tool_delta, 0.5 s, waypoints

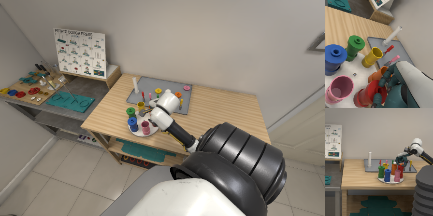R -36 544 400, 0 100 0, -45 0 89, 6, tips 18 32 106, 18 62 107, 7 45 63, -10 43 56, -22 42 51. Base. Head -44 50. Camera 648, 0 77 64, 100 -1 0

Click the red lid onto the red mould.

R501499518500500500494t499503499i501493496m500500500r500500500l501499501 B500500500
